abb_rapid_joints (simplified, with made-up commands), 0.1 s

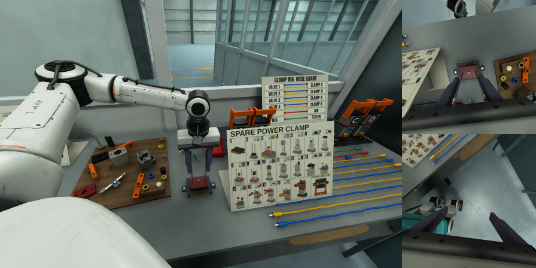R joints 143 76 -99 128 -52 113 -120, 260 -310 327, 0 0 -100, 0 -100 0, 128. L joints 111 56 -115 112 98 -79 -83, 422 267 123, 0 0 -100, -70 72 0, 60. Torso joints 375. Base. Head 36 36. Camera 141 52 540, 65 48 -59, 59 -81 0
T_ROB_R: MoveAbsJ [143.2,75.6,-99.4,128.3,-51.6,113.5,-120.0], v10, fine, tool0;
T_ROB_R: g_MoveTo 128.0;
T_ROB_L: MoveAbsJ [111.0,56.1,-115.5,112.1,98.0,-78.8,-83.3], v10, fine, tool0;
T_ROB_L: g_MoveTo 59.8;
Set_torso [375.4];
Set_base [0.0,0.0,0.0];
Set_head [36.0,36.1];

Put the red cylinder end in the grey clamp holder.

T_ROB_R: MoveAbsJ [143.2,75.7,-99.4,128.4,-51.6,113.5,-120.0], v10, fine, tool0;
T_ROB_L: MoveAbsJ [110.5,56.1,-115.6,112.3,97.5,-78.3,-83.0], v30, fine, tool0;
T_ROB_L: g_MoveTo 49.8;
Set_head [36.1,36.1];
